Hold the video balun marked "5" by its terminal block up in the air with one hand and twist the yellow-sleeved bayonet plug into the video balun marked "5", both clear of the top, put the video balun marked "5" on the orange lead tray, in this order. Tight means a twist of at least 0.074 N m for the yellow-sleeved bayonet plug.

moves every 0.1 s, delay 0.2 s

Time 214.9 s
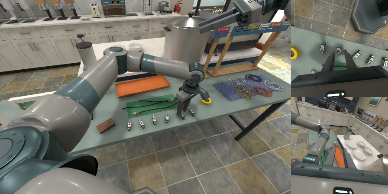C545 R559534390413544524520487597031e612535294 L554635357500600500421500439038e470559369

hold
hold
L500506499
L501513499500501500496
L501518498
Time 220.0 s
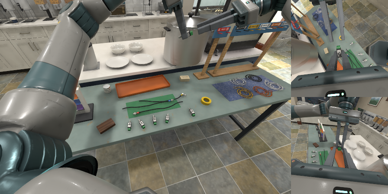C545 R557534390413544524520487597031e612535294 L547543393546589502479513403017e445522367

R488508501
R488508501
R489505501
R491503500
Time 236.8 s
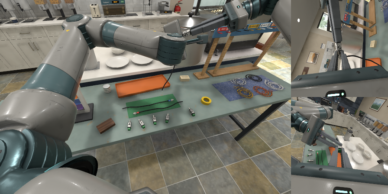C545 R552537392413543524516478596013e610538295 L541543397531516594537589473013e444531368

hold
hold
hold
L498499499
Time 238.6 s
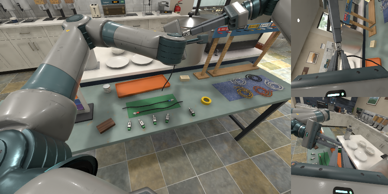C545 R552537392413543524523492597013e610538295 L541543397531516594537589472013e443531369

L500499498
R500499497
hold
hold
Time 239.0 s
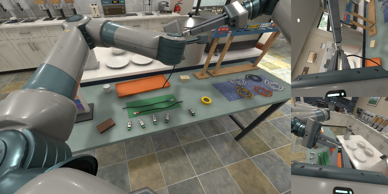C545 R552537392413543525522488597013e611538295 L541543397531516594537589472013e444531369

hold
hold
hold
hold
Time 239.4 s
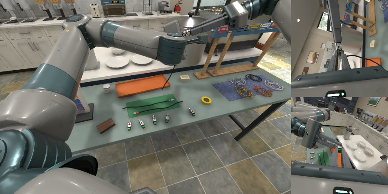C545 R552537392413543525522488597013e611539295 L541543397531516594537589472013e444531369

R500499498497501501500
R500499498494503502500
R500499498491504503500
R500499497491505503500
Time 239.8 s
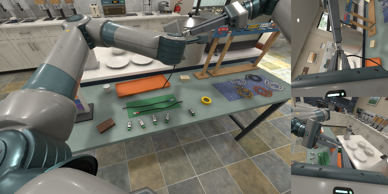C545 R552537392413543524522490597013e611538295 L541543397531517594537589472013e444531369

R500499497493503502500
hold
hold
hold
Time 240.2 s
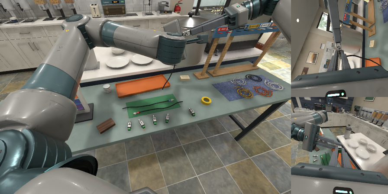C545 R552537392413543525527499596013e611538295 L541543396531517593537589472013e443531368

hold
hold
R500499497500500500521
hold
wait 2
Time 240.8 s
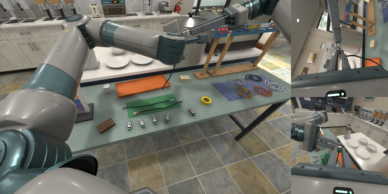C545 R552537392413543524527500596033e611538295 L541543396531517594537588472013e443531368

R506496496
R518490493
R534484488500500500503
R549478482
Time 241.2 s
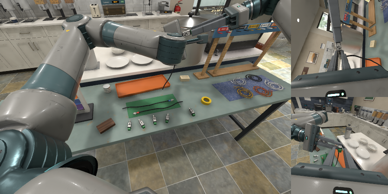C545 R553537391413543524527500596034e611538295 L541543397531516594537589472013e444531368

R554478478 L497500504500500502500
R551480478 L491502516499500506500
R540485482500500500500 L484506527495502515500
R529490486 L479509533491504527500
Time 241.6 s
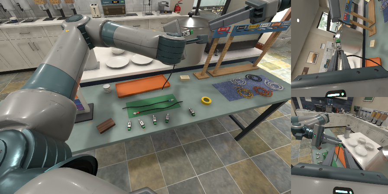C545 R569530386413543525527500596037e615533291 L541543398531517594536589472013e443531369

R518493490 L477511533487507537500
L479511529485510541500
L481510524484513541500e491472491
L483510521483516540500e498474492
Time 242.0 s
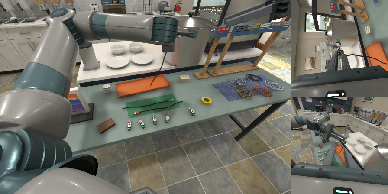C545 R580526382413543525527500596037e618529288 L533548411525541588496591459013e432525366

L483510519482519539500
L483511516481521537500
L483512513481523535500
L483513510480525533500
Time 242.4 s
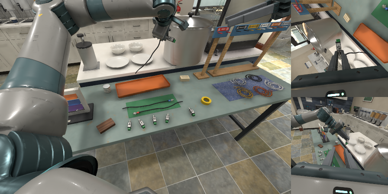C545 R580526382413543524527500596037e618529289 L527551418517566573452570448013e431518363

L483515508479528530500
L482517505478529528500
L481520503477531526500
L480522500475532523500
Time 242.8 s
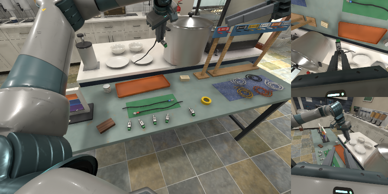C545 R580526382413543524527500596037e618529289 L521557422505587550415530456013e437514363

L478526497474533520500
L476532495473533517500
L471541495477528513500e516521507
L465551496485518508500e494526507
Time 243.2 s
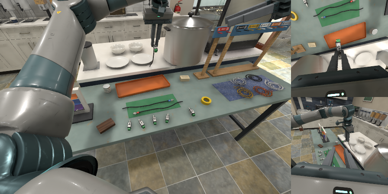C545 R580526382413543524527500596037e618529288 L512567422492598516400493495013e447518365

L460558498e472530506
L458562499e462533504
L458563500e461534502
L459563500e464532500
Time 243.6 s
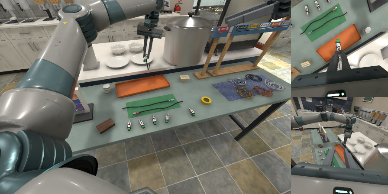C545 R580526382413543524527500596037e618529288 L501584422487599505402486512013e444524367

L460563500500500500500
L460563499
L461563499
L462564499
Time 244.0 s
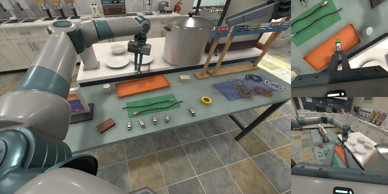C545 R580526382413543524527500596037e618529288 L487607422487599505402486512013e429535367

L467561497e480527495
L473554497e487523497
L481542496e493518498
L488529496
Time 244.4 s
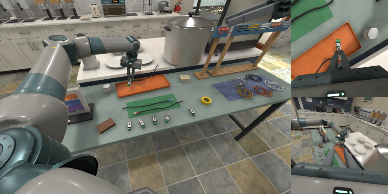C545 R580526382413543524527500596037e618529288 L474630422487599505402486512013e419547365

L494518497
L497510498
hold
hold
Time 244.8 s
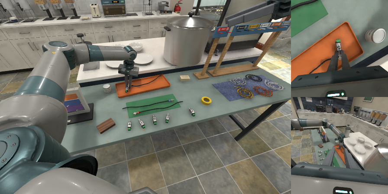C545 R580526382413543524527500596037e618529288 L469641422487599505402486512013e416552364

L499502498
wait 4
R499500497
R498500497
hold
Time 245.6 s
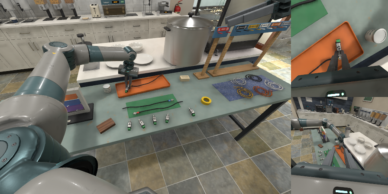C545 R580526382413543524527500596037e618529289 L469641422487599505402487512013e415552364

hold
R500499498
hold
L499501498500500500515
hold
L499500498500500500513
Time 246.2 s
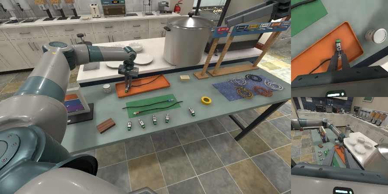C545 R580526382413543524527500596037e618529289 L469641422487599505402487512013e415552364

L499499498
L500496498500500501508
L500487498
L502476498
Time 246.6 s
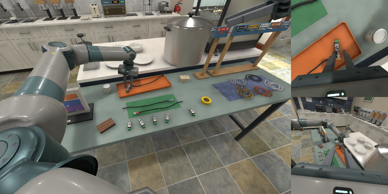C545 R580526382413543524527500596037e618529289 L469641422488599505402487512031e415552364

L503460498
L504450498
L503448497e502479500
L503451497e505477501
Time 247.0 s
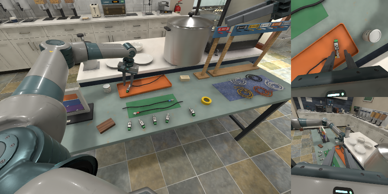C545 R580526382413543524527500596037e618529288 L470634421487599505402487512039e414549363

L502461498e505484501
L502472498e505490501
L501485498
L501493498
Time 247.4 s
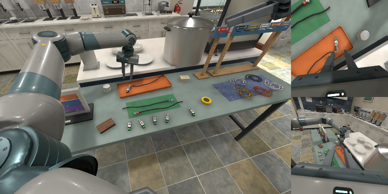C545 R580527382413543524527500596037e618529288 L471618421487599505402487512039e414542363

hold
hold
hold
hold
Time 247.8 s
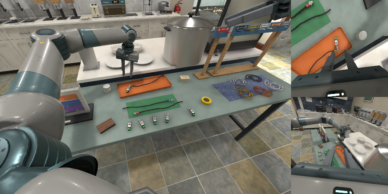C545 R580527382413543524527500596037e618529288 L471614421487599505402487512039e414541363

L500499499
hold
L499499500
hold
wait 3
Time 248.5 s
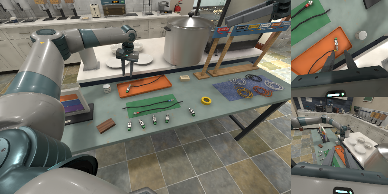C545 R580527382413543524527500596037e618529288 L471614421487599505402487512039e414541363

hold
hold
hold
hold
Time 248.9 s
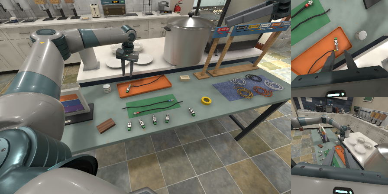C545 R580527382413543524527500596037e618529288 L471614421487599505402487512039e414541363

hold
hold
hold
hold
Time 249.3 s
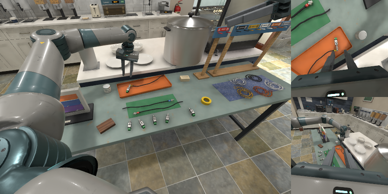C545 R580527382413543524527500596037e618529288 L471614421487599505402487512039e414541363

done
